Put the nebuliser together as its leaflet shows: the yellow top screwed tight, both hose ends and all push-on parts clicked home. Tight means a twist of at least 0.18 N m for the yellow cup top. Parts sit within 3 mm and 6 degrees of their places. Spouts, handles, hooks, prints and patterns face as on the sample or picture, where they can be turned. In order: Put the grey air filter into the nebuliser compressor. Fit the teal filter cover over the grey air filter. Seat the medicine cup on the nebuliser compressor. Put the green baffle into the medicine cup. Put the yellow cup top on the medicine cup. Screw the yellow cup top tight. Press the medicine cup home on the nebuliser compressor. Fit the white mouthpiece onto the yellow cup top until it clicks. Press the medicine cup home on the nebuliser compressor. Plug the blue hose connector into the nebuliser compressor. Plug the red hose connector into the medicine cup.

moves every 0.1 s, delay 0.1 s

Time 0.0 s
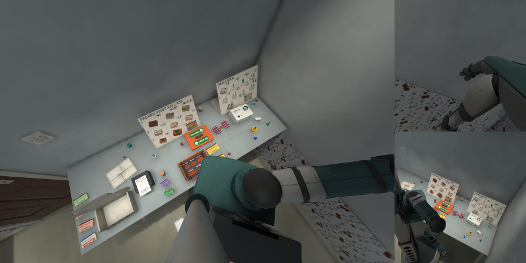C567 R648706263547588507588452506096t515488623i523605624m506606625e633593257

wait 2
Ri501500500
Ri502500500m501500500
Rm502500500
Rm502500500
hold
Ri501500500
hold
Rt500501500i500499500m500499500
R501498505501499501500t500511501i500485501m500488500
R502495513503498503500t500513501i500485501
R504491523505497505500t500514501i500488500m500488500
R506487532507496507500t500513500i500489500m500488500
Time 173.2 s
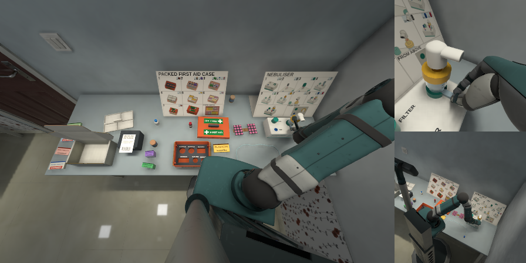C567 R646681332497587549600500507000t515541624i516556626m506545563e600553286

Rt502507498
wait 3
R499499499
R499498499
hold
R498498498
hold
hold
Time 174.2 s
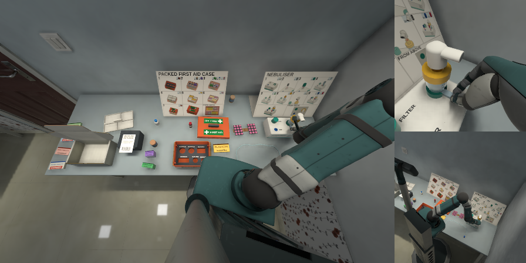C567 R646681331496587549600500507000t515542624i517556626m506545563e600552286

R499498499
R499499500
hold
R499499499
Rt502506498i501488495
Rt502505498i501490496
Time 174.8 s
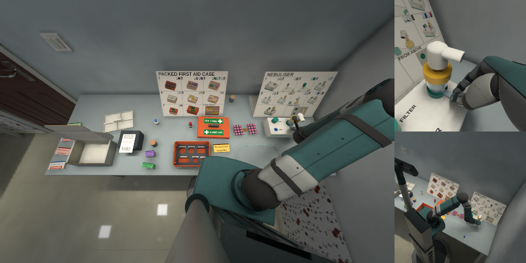C567 R646681332496587549600500507000t516542624i517555626m506545563e600552286

Rt500502499i500496499
R498498497t498499500i500502500
Rt498496500i500504500
Rt499494501i500505500
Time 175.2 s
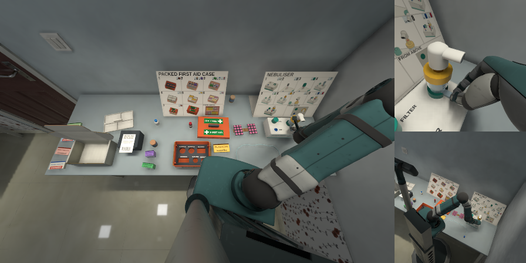C567 R646681332496587549600500507000t517542623i517557626m506545563e600552286

Rt499484501i499513500m500499504
Rt499475501i499525499
Ri499520499m500499508
Ri500509500m500499507
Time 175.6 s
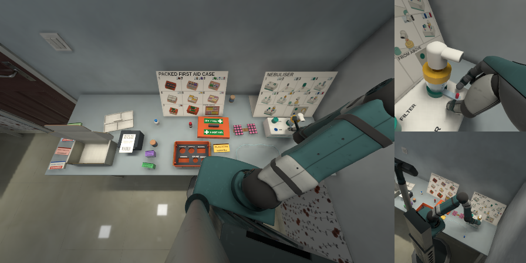C567 R646681331496587549600500507023t515522625i516576626m506544567e600552286

Rm500500506
Ri499498500
Rt500499500
hold
hold
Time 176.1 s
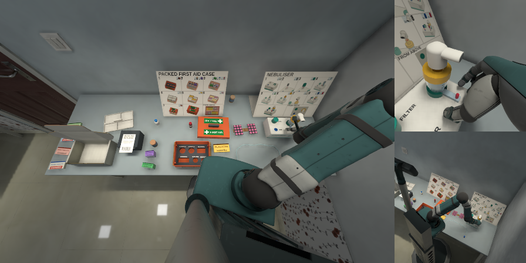C567 R646681331496587549600500507032t515514625i515579625m506544574e600552286

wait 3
R501493497
R502485493500501500500
R502475493499501500500
R503468496
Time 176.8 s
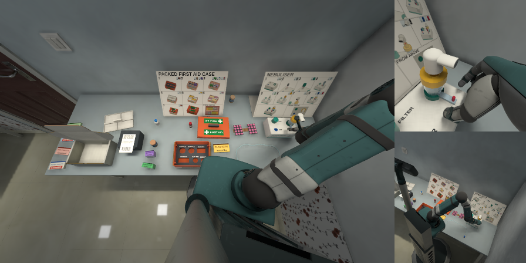C567 R646676329497587548600500506032t515514625i515579625m506544574e598549284

R503465504498498500500
R503467512497496500500
R502477522498494500500
R500488529499494500500
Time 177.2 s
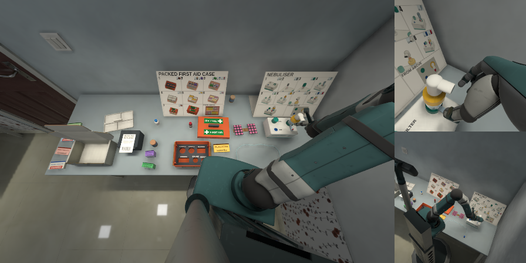C567 R648662332496589546600500510032t515514625i515579625m506544574e589540277

R498497527499495500500
R498500520500496500500
R499501511
R499500505500499500500
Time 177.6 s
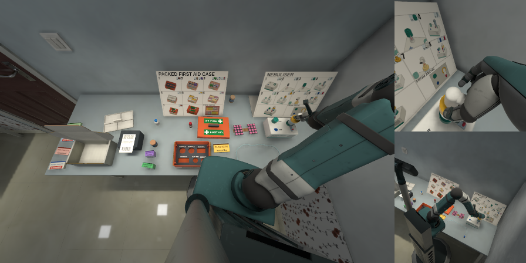C567 R647661342492589544599500517032t515514625i515579625m506544574e587541280

hold
hold
R500501500t500504500i500496500
R500502500t500505500i500495500
Rt500505500i500495500
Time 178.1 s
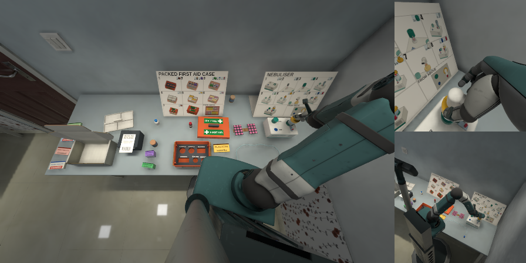C567 R647661343492589544598500517031t515515625i515578625m506544574e588541281

Rt500505500i500495500
Rt500505500i500495500
Rt500505500i500495500
Rt500505500i500495500
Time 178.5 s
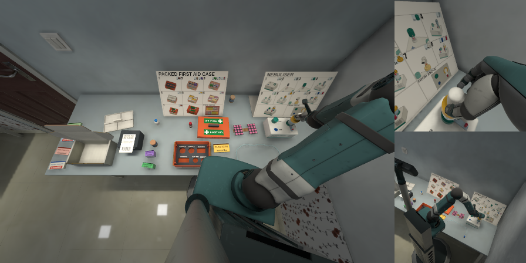C567 R647661343492589544598500517021t515522625i515572625m507544574e588541281

Rt500505500i500495500
Rt500505500i500497500
Rt500503500i501500500
R499500500t500506498i501493498
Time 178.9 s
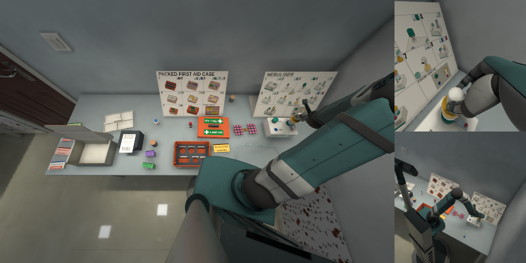C567 R647661343492589544598500517014t515527625i515569626m507544574e588541281

R499499500t501511497i502486497m500500497
R499499500t501515495i502482495
R498499499m500500497
Rt501515496m500500497
Rt502515496m500500497
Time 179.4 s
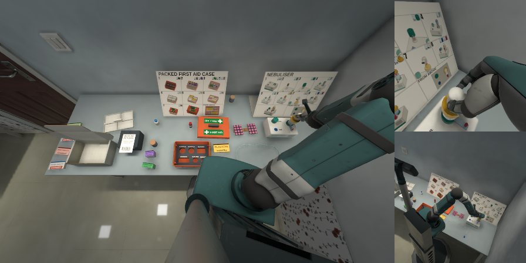C567 R647661343492589544598500517012t515528624i515567625m507544571e587541280

Rm500500497
hold
Rm500500497
R500500500501501500500
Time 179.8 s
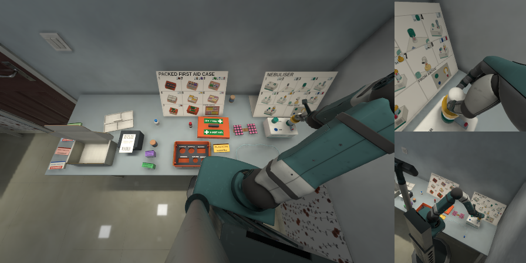C567 R646661343492589544598500517012t515528624i515567625m507544567e587541280

R500500501502502500500m500500497
R500500501503502501500
R500500500503502501500
R500500500502502500500m500501499
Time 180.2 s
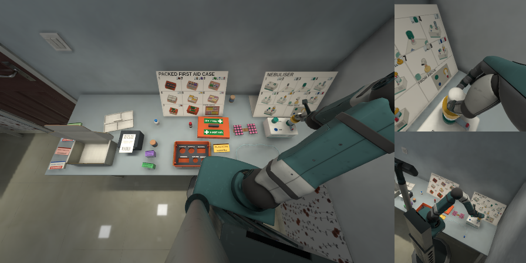C567 R647661343493588547599500515012t515528624i515567625m507544564e587541281

R501500500502502500500
hold
R500500500501501500500
hold
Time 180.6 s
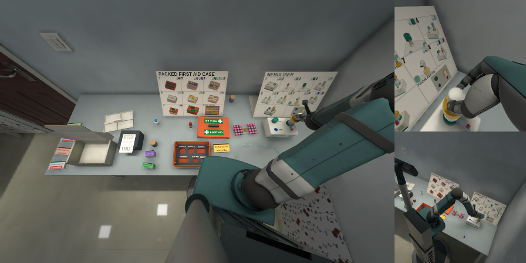C567 R647661343494587550599500513013t515528624i515567625m507545563e588541281

hold
Rt501512497i502488497
Rt501504499i501496499
Rt500499500i500501500
Rt500497500i500503500
Rt500495500i500505500
Rt500489500i500510500m500499505
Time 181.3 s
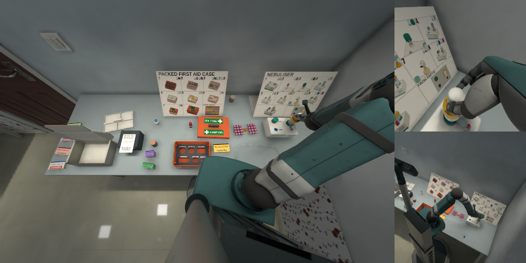C567 R647661343494586550599500512017t515525624i515570625m507545563e588541281

Rt500491500i500507500m500498507
Rt500495500m500499507
Rm499500506
hold
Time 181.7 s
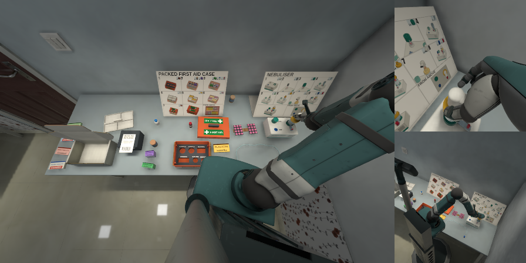C567 R647661343494586550599500512029t515516624i515577625m507543570e588541281

Rm500500503
hold
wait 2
R500500490500502500500t500502500i500498500
R500500480500503500500t501507499i501493499m500501499
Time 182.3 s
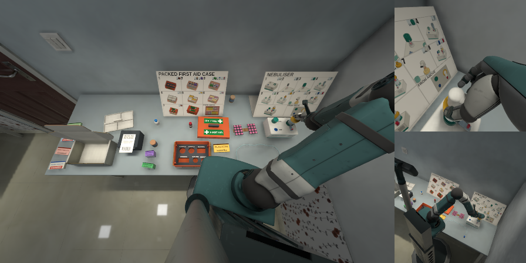C567 R647661343494586550599500512029t515516624i515578625m506543574e588541281

R501500474500504500500t500502500i500498500m500501500
R500502471499505500500t500507499i501493499m500500499
R494509476498502500500t500501500i500499500m500500501
R488516485497499500500t500504500i500496500m499500500
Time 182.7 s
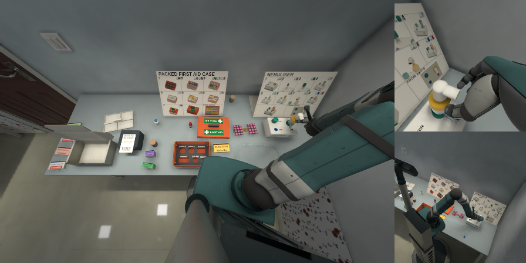C567 R647661333497586550600500506022t515521624i515573625m506544574e588540277

R486523496496496500500t500498501i500502501m500500501
R487526505496494500500t500504500i500495500m500500499
R492527509497495500500t500498500i500501500m500500501
R497526510499497500500
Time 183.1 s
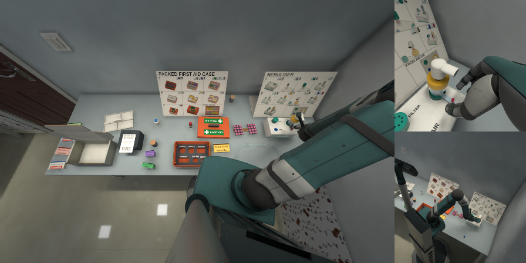C567 R641670330495589545599500511019t515523624i516571625m506543574e591543280

R498521509500498500500m500500501
R499514506t500499500
R499507503
R500502501
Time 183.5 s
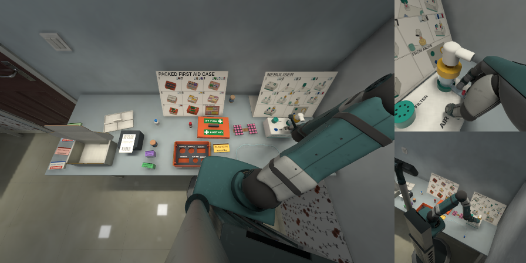C567 R640679333493589545599500515021t515521624i516572625m506543575e596550286

hold
hold
R500501500
R500503500
R500503500
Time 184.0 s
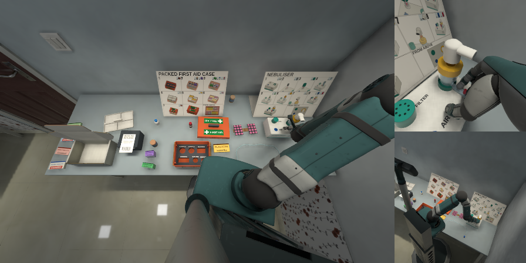C567 R640680334493589545599500515021t515521624i516572625m506543575e597550287

R500503500
hold
hold
R501502500i499501500
hold
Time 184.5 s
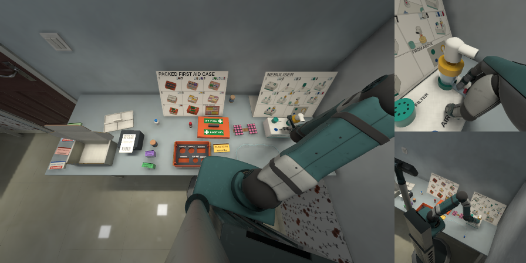C567 R640681334493589545599500515021t515521624i516572625m506543575e597551287

hold
hold
R501501499i499503501
hold
R501501500
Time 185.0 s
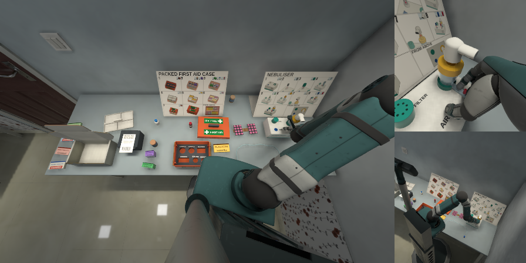C567 R641681333494589545599500515021t515521624i516571625m506543575e598551287

hold
Ri499504500
Ri498504500
hold
R501501500i499504500
Ri499504501
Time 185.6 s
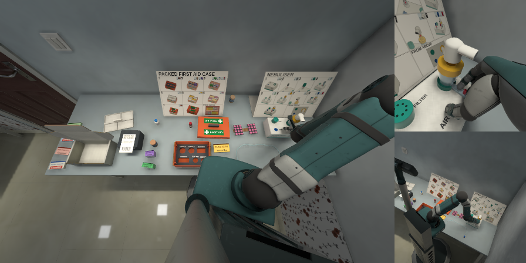C567 R641681334494589545599500515021t515521624i515571625m506543575e598551287

R501501500i499504501
Ri499504501
hold
hold
R500499500i499504500
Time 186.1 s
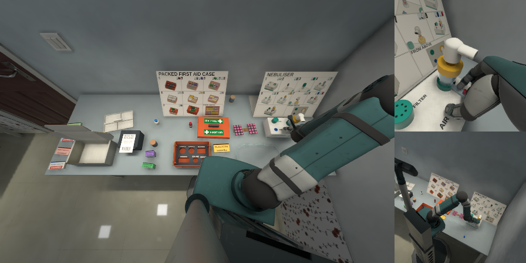C567 R641681333494589545599500515021t515521624i515572626m506543575e598551287

R499497500
R497496501
R495497501500499500500i501498500
Ri501497500
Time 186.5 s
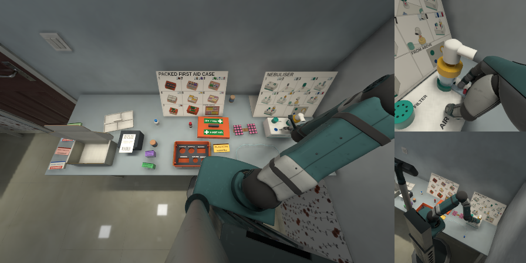C567 R641680333493589545599500515023t515521624i514576626m506543575e597550287

R499501500i501497500
R501502500
R502502500
R501502500
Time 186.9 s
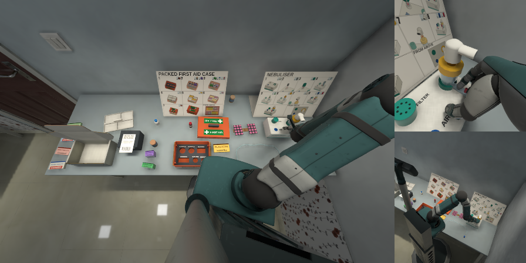C567 R640680334493589544599500515022t515521624i515573626m506543575e597550287

R501502500
hold
hold
hold
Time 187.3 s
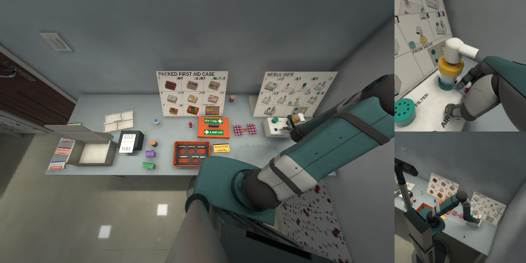C567 R640681334493589544599500515022t515521624i515573626m506543575e597551287

hold
R499500500
hold
hold
hold
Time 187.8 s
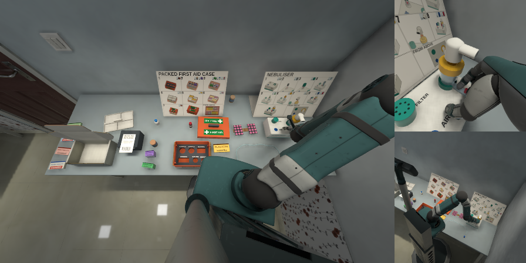C567 R640681334493589544599500515022t515521624i515573626m506543575e597551287

hold
R500501500
R501502500
R501502499
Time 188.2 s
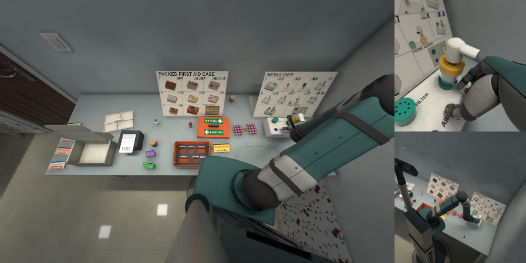C567 R640681334493589544599500515022t515521624i515573626m506543575e597551287

R500502499
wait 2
R500501500
R500500500i499501499
hold
R500500500i499501500
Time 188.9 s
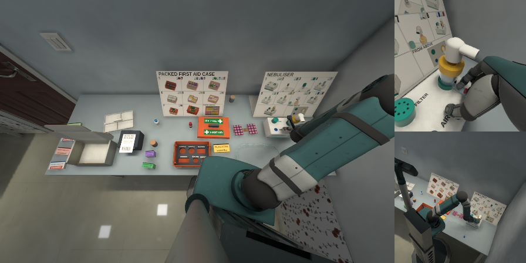C567 R641681333494589544599500515022t515521624i516572625m506543575e597551287

hold
hold
R500502500i499500500
R500504500
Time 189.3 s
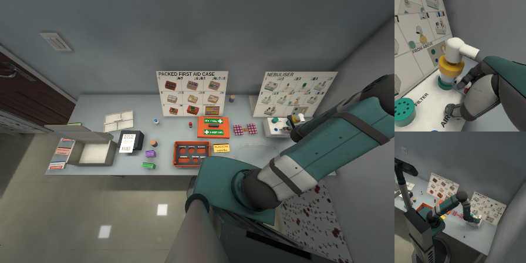C567 R640681334493589544599500515022t515521624i515573625m506543575e597551287

R499506499
R499507499
R499507499i499500501
hold
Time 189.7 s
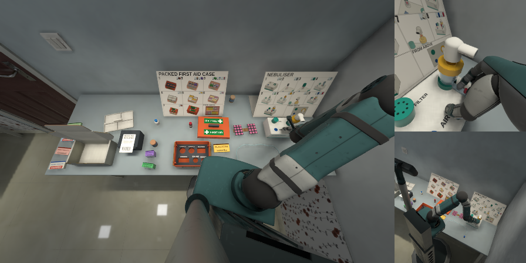C567 R641681334495589545599498515021t515521624i516572625m506543575e598552288

hold
Ri498502500
R498506500
R499498499499501502500
R500487496i498503501
R501473489500503502500
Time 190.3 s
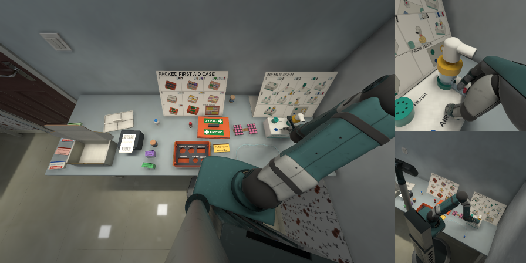C567 R641680333494589545599499515022t515521624i514572625m506543575e597551287

R499465479501506502500i501500500
R498471469503510503500i501498499
R499483462504514506500
R500494467503515509500
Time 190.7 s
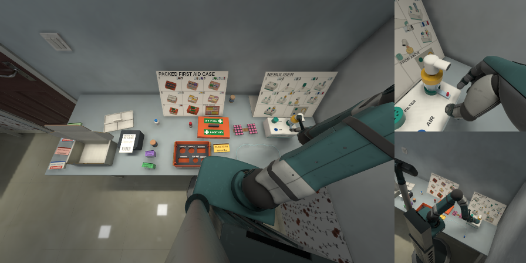C567 R640668323496588548600503503022t515521624i515572625m506543575e590541277

R500500476502514512500
R500503482500513513500
R501504485500512514500
R501505488499512514500
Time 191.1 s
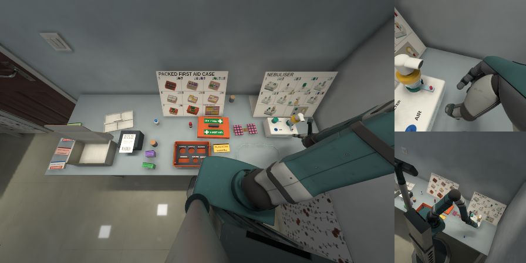C567 R640668313491585551596520483021t515521624i515572625m506543575e587537271

R501506489499512514500
R500506489499513513500
R500506489499513513500
R500506489498513513500
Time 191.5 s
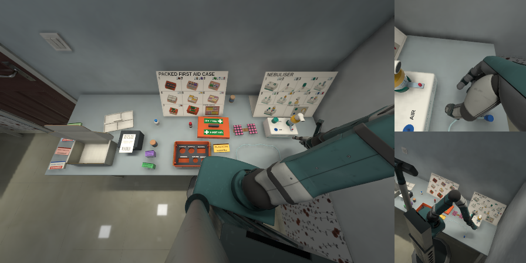C567 R639670308484583553585539465021t515521624i515572625m506543575e588537269

R501506489498513513500
R500506489498513513500
R500506489497513512500
R500506489497514512500
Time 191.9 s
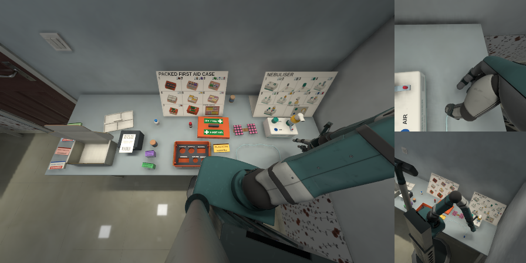C567 R639673304479581554567552448021t515521624i515572625m506543575e590538269

R499506489497514512500
R499506489496514512500
R499505489496513512500
R500505490495513511500
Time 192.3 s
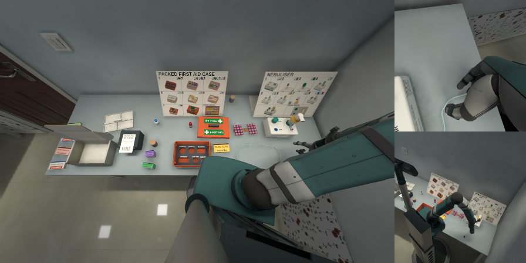C567 R639675299476580555545559433021t515521624i515572625m506543575e594540269

R500506490495514511500
R499506490495514511500
R498506490494514511500
R499505491494514511500
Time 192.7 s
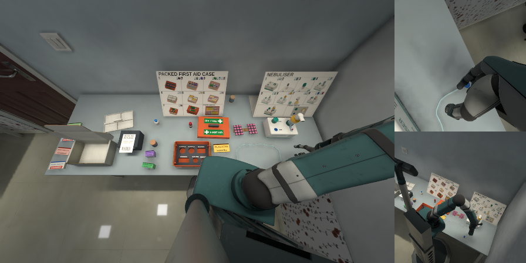C567 R638678295474580554519559422022t515521624i515572625m506543575e598543269

R499505491493513510500
R499506491493513510500
R499506491493513510500
R499506491492513510500
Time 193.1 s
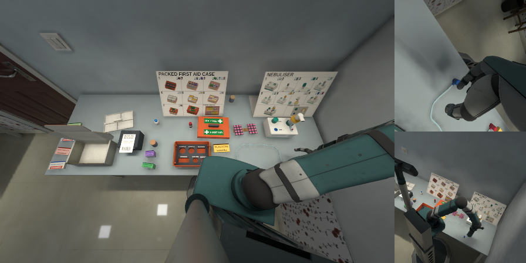C567 R638680290472581551493552415022t515521624i515572625m506543575e604548270

R499506491492513510500
R499505491491513510500
R499505491491513510500
R499506491490512510500
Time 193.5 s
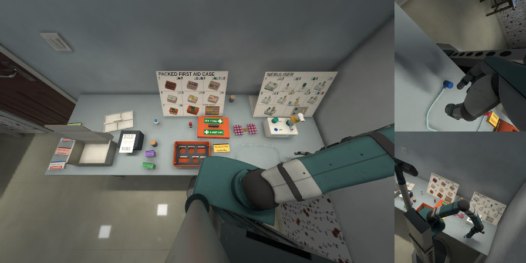C567 R637682286470583547469538413022t515521624i515572625m506543575e609553270

R499506491490512510500
R499506491490512509500
R499506491490511509500
R499505492490510509500
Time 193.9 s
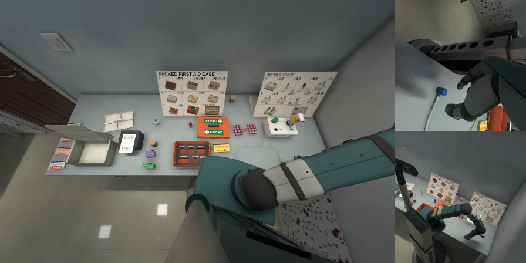C567 R637685282466585540449519416022t515521624i515572625m506543575e616561270

R499505492490509508500
R500504494492507506500
R500503496495505504500
R500501498497502502500
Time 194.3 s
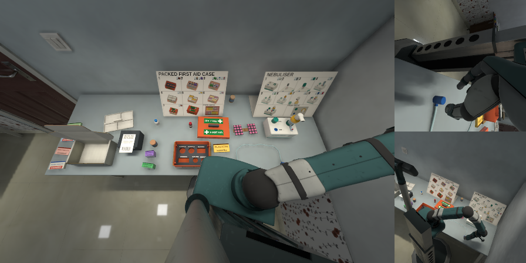C567 R636687278461586533438502421022t515521624i515572625m506543575e621568270

hold
hold
R499500500
hold
R497501502500499500500
